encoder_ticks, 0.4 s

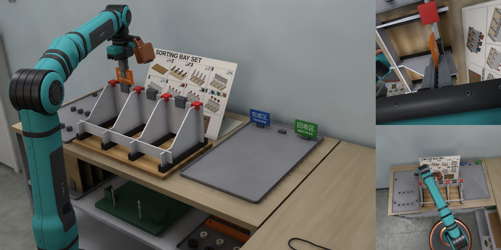R joints -10 0 87 0 93 111, 645 103 236, 0 0 -100, 98 -20 0, 3. Base. Camera -730 -896 827, 79 42 -44, 45 -89 -5
1934,2048,3034,2048,3106,3317,3,0,0,2048

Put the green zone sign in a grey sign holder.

1934,2048,3034,2048,3107,3316,17,0,0,2048
